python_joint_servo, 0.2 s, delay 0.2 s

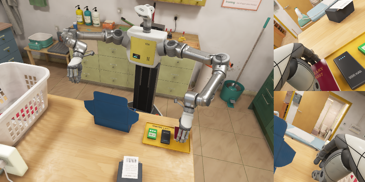R joints 62 77 -43 108 -117 51 -131, 674 -238 258, 35 23 -91, 92 10 38, 14, tips 16 36 134, 25 65 135, 6 66 136, -11 66 131. L joints 70 85 -85 89 -102 38 -140, 654 451 64, 1 -5 -100, -99 -16 0, 96, tips 9 8 133, 25 -103 136, 6 -104 136, -11 -104 132. Torso joints 701. Base. Camera 1405 398 927, -74 -24 -63, -36 93 7
right.servo_j([1.084, 1.340, -0.759, 1.887, -2.041, 0.892, -2.278])
right.gripper.move(0.014)
right.move_thumb(0.016, 0.036, 0.134)
right.move_index(0.025, 0.065, 0.135)
right.move_middle(0.006, 0.066, 0.136)
right.move_ring(-0.011, 0.066, 0.131)
left.servo_j([1.230, 1.486, -1.479, 1.558, -1.778, 0.664, -2.440])
left.gripper.move(0.096)
left.move_thumb(0.009, 0.008, 0.133)
left.move_index(0.025, -0.103, 0.136)
left.move_middle(0.006, -0.104, 0.136)
left.move_ring(-0.011, -0.104, 0.132)
torso.move(0.701)
base.move(0.000, 0.000, 0.000)

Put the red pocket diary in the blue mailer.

right.servo_j([1.083, 1.340, -0.759, 1.887, -2.040, 0.891, -2.278])
right.move_index(0.025, 0.066, 0.136)
left.servo_j([1.289, 1.456, -1.454, 1.687, -1.911, 0.782, -2.244])
left.gripper.move(0.081)
left.move_thumb(0.009, -0.011, 0.137)
left.move_index(0.024, -0.093, 0.137)
left.move_middle(0.006, -0.098, 0.136)
left.move_ring(-0.011, -0.102, 0.132)
